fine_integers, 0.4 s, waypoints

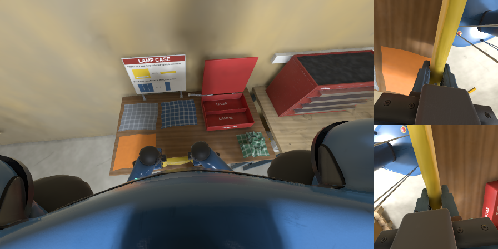R 242 -73 211, 10 0 -99, 99 0 10, 24. L 243 126 211, 10 0 -99, -99 0 -10, 24. Base. Head -6 63. Camera 93 -6 920, 45 -5 -89, -10 -99 0
24167,-7282,21068,21683,21724,1129,2359,24345,12561,21142,-21729,21690,-1121,2412,0,0,0,-1016,10978

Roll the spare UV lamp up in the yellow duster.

23916,-7388,21415,21629,21748,1124,1876,23997,12566,21465,-21790,21606,-1191,1967,16,7,2,-1023,10976
